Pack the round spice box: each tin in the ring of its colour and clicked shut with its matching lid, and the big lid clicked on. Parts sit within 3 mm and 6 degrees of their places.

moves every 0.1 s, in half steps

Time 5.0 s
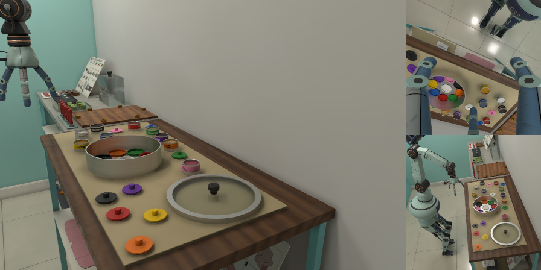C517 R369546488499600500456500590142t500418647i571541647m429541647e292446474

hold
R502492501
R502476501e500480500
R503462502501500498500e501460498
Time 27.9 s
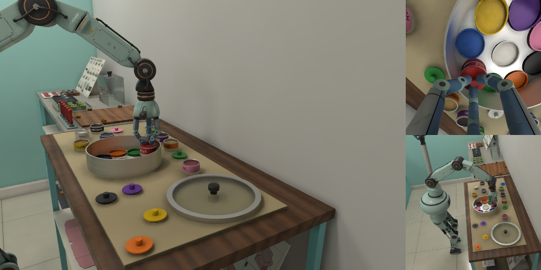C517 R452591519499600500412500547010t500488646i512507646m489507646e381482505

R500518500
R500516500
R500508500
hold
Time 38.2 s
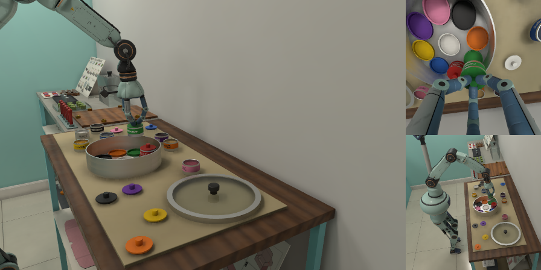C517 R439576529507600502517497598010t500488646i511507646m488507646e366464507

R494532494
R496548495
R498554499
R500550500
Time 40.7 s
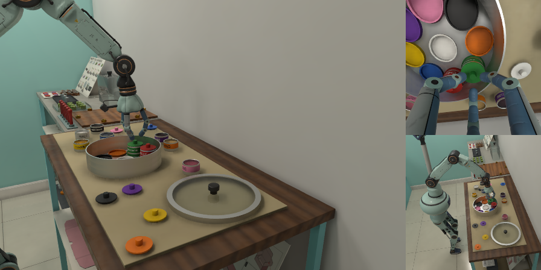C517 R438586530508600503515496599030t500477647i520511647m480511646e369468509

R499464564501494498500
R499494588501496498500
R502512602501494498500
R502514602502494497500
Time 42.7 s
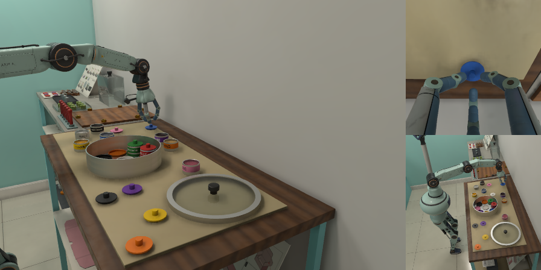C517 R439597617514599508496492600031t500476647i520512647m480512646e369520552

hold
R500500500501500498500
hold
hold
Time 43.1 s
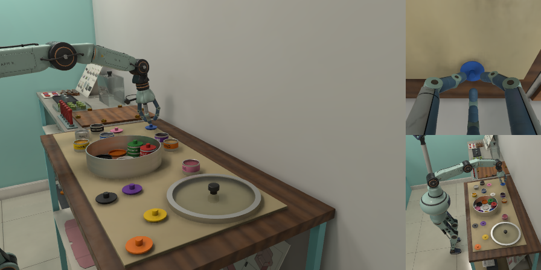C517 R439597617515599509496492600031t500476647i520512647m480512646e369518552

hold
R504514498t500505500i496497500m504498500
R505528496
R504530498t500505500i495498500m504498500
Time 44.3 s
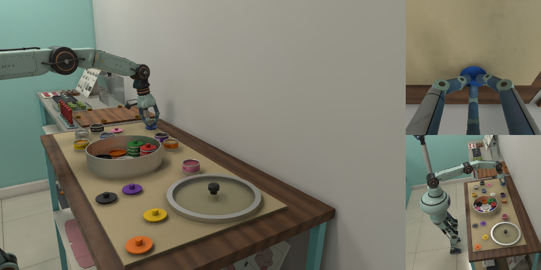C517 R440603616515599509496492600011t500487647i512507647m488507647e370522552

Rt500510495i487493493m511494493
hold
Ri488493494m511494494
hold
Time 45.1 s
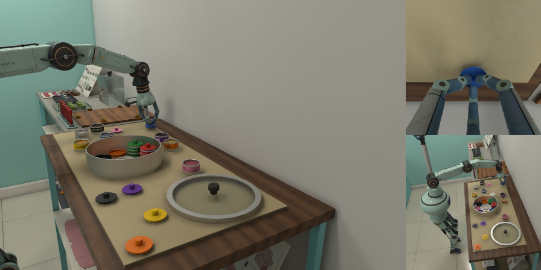C517 R439598616515598509496491600010t500488646i511507647m488507646e369517551

R472438462t500511495
R456448443t500512494i485491491m515492491
R444472425t500513493i484490490m516491490
R436490415
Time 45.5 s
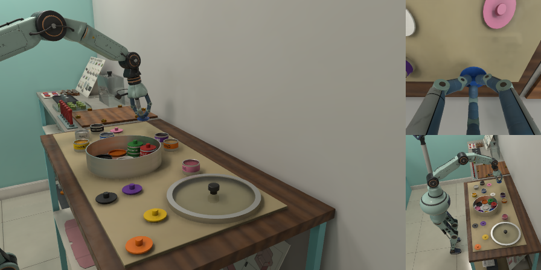C517 R431588604516598510496491600010t500488646i511507646m488507646e364489544

R436500412
R436506412
R435506414
R435504414
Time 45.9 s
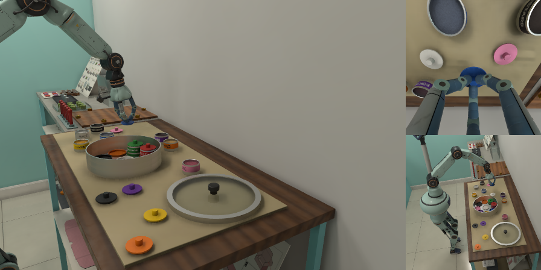C517 R416589586516598510496491599010t500488646i511507646m488507646e357471534

R438504416
R446504426
R454504439
R467502456
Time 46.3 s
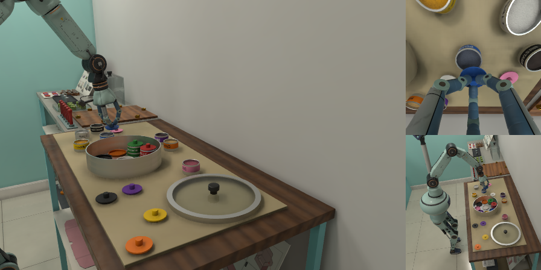C517 R404589570515598510496491600010t500488646i511507646m488507646e351461527

R480502472
R490502486
hold
hold
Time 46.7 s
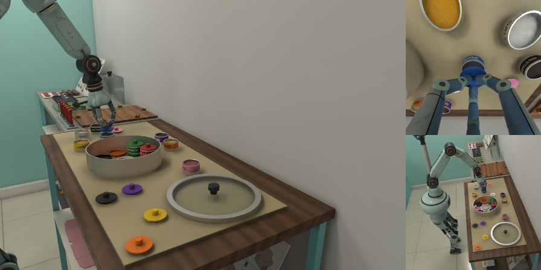C517 R401589566515598509496491600010t500488646i511507646m488507646e350460525

hold
hold
R498508499
R498518496
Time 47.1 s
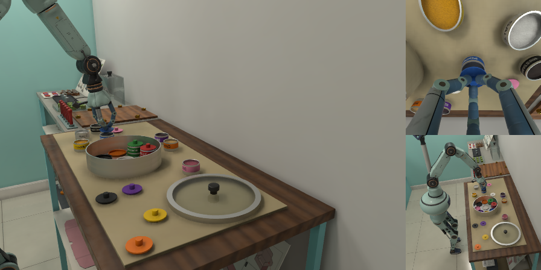C517 R401591566515599509496492600010t500488646i511507646m488507646e351460525

R498522496
R498522499
R500520500
R500520500
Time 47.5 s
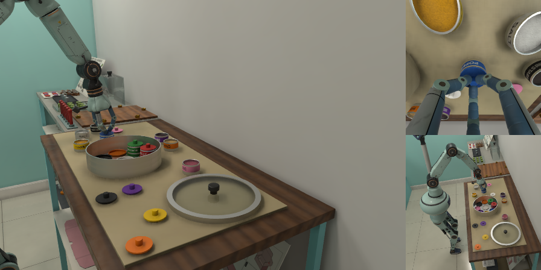C517 R401594565515598509496491600010t500488646i511507646m488507646e352462527

R500524500
R500530500
R500530500
hold
hold
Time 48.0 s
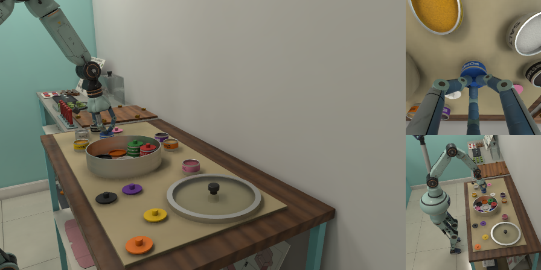C517 R401595565515598509496491600010t500489645i511508645m488508646e353463527

R501508503499498502500
R502486501
R506454494500498500500
R514426483m515492491
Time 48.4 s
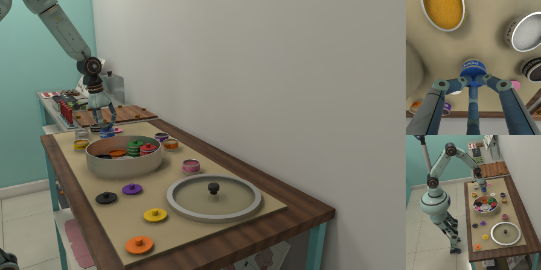C517 R402589564515598509495492599010t500488646i511507646m488507646e351460525

R532426459500496500500
R552440439
R566462426500496500500
R572476420500496500500
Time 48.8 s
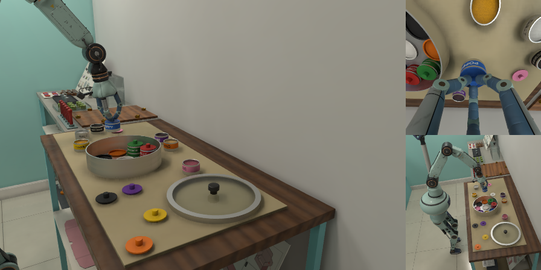C517 R413578551514598510492491599010t500488646i511507646m488507646e350455515

R572488416
R573492414498498499500
R572496416498496499500
R571496418
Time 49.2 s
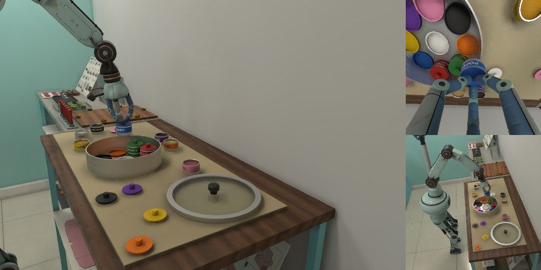C517 R429576533514599510489491599010t500488646i511507646m488507646e356457507

R571498418498496499500
R572498416
R572498416498498499500
R570498419500498500500i483491490m514491492
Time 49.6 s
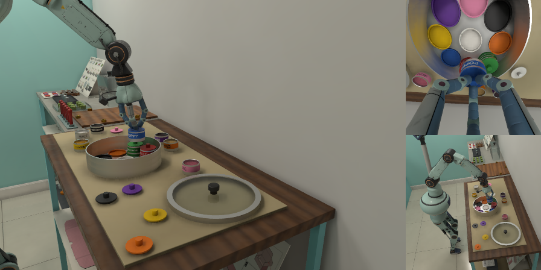C517 R444576515513599511487491599010t500488646i511507646m488507646e365462500

R562498428
R550498439498498499500
R535498458
R522500474
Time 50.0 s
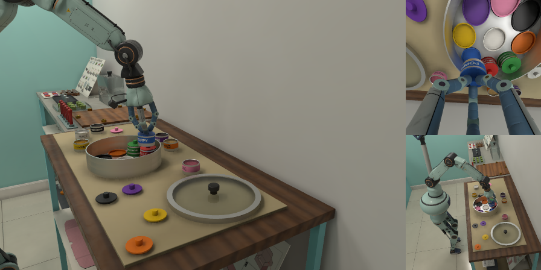C517 R454575503513599510486491599010t500488646i510507646m487506646e371467494

R510500488
R503500495
R500500500
hold
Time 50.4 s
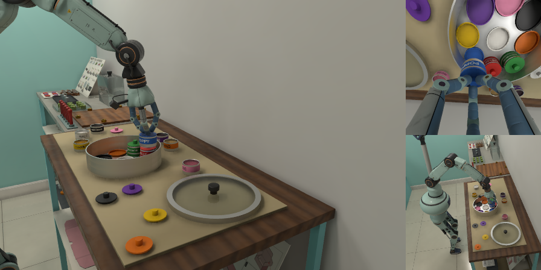C517 R455575502513599510486492599010t500488646i510507646m487506646e372468493

hold
hold
R499514502
R497532501t500513493i485489490m516492491
R497546501
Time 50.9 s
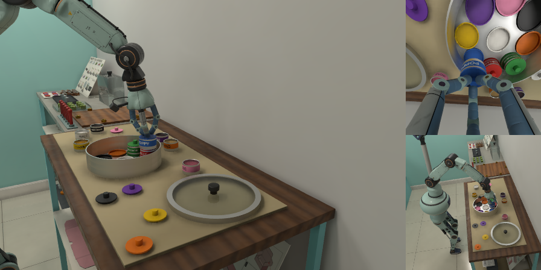C517 R455579503513599510486492599010t500488646i510507646m487507646e373469493

R500552500
R502552501
R500544500
R500532500
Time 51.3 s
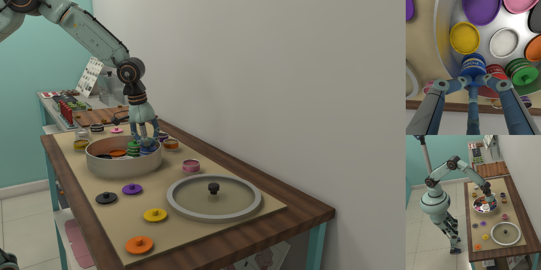C517 R455589503513599510486492599010t500488646i511507646m488507646e377474494

R500524500
R500518500i484490490m515492492
R498514499
R500508500
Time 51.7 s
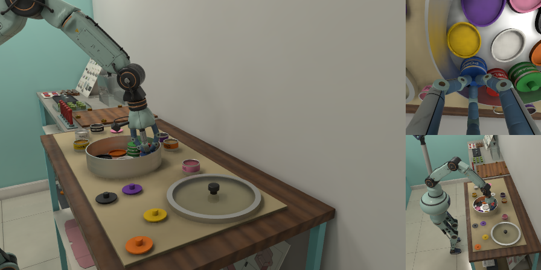C517 R455593503514599510486492599010t500488646i511507646m488507646e379476494

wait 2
R500504500t500507497i492495496m508496497
R500500500t500500499i499500500m501500500
Rt500498500i502501500m498501500
R502498501t500496500i503502500m497502500
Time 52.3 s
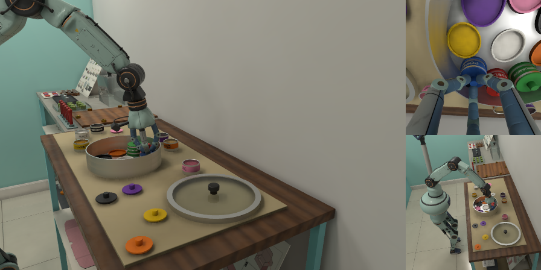C517 R455593503513599510486492599014t500485646i512508646m486508646e379476494

Rt500496500i504502500m496502500
hold
Rt500498500m499501500
Rt500498500i502501500m499501500
R498498499t500494500i505503500m496503500
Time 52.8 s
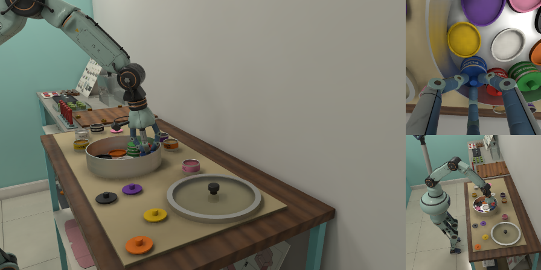C517 R455593503513599510486492599021t500481646i516510647m483509646e379476494

R498480499499498502500
R499462497498498503500
R499448483497500505500
R496444462496500507500
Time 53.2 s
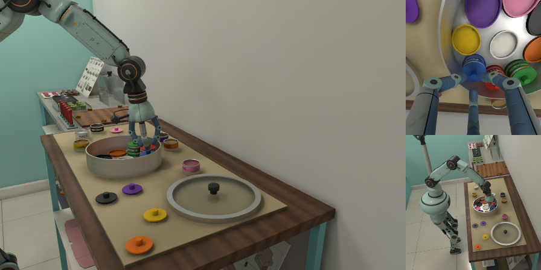C517 R454586501511599509485493599031t500476646i520512647m480512647e376473493

R495470432494500508500
R494506407493500507500
R493522395494500506500
R491524394496500507500
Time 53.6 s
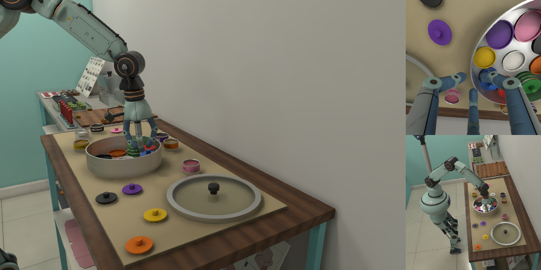C517 R453584483507600505486496599032t500476646i520512647m479512647e377473485

R491532398494500508500
R493538405494500506500
R494542419494500506500
R494540436495500504500
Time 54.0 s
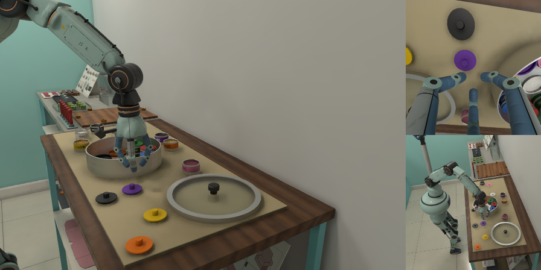C517 R451592463501600502486498599032t500476646i520512647m479512647e380479476

R498532460496500502500
R498524477
R498514492
R499506497
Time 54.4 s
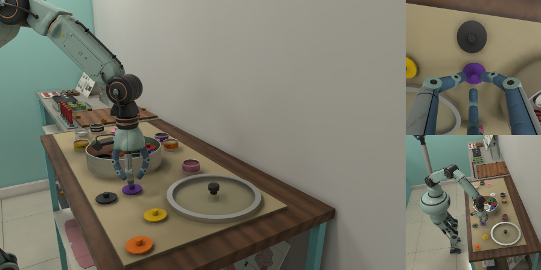C517 R450597456500600500486500599032t500476646i520512647m479512647e382482473

hold
hold
hold
R501514503t500504500i496497500m504497500
R499528504
